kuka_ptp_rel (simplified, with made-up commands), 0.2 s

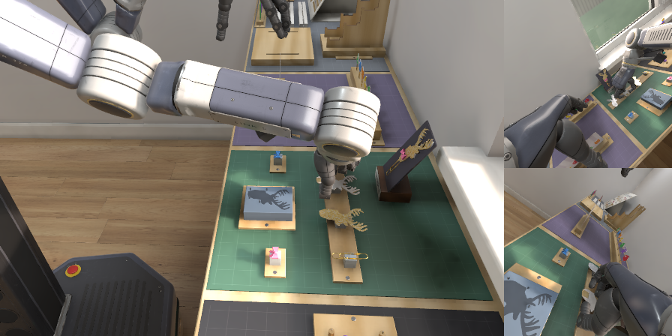R joints -8 56 50 38 0 -88 -98, 615 -158 16, 2 5 -100, 27 96 5, 15, tips 17 25 107, 17 68 107, 6 43 74, -10 40 66, -22 39 60. L joints -1 33 -14 107 18 -95 5, 511 52 208, 7 -17 -98, -92 36 -13, 96, tips 15 12 123, 21 -106 124, 4 -106 125, -13 -107 122, -28 -104 102. Torso joints 619. Camera 457 -671 475, 5 78 -63, 100 -9 -3

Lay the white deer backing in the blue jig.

R: GRIP(9.1)
R: SET_thumb({thumb_x 0.3, thumb_y 5.6, thumb_z 0.5})
R: SET_index({index_x 0.3, index_y -3.6, index_z 0.9})
